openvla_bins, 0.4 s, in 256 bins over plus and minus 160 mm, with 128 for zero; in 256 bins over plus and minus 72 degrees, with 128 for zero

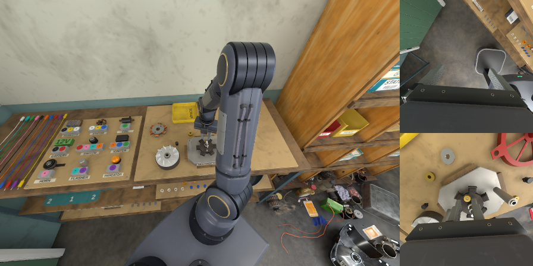R 31 19 774, -1 62 79, 96 24 -18, 25. L -564 342 255, 0 61 79, 73 -54 42, 110. Base. Head -43 52. Camera 739, 0 -61 -79

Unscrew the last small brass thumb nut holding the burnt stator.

129 142 148 128 127 127 57 128 128 128 128 128 128 255 128 128 128 128 128
